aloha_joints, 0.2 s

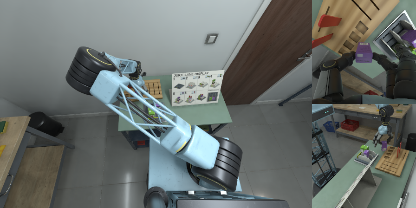R joints -63 66 -44 99 65 45 120, 634 355 159, 0 0 -100, -71 -70 0, 40, tips 0 -33 176, 30 94 176, 0 30 178, -30 94 176. Torso joints 795. Base. Camera 6 205 1069, 49 0 -87, 1 -100 0
[-1.104, 1.150, -0.775, 1.734, 1.141, 0.782, 2.090, 0.26, 0.000, -0.033, 0.176, 0.030, 0.094, 0.176, 0.000, 0.030, 0.178, -0.030, 0.094, 0.176, 0.795, 0.000, 0.000, 0.000]

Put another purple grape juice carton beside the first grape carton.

[-1.046, 1.084, -0.728, 1.829, 1.120, 0.721, 1.717, 0.17, 0.000, -0.019, 0.172, 0.030, 0.094, 0.177, 0.000, 0.010, 0.171, -0.030, 0.094, 0.176, 0.797, 0.000, 0.000, 0.000]
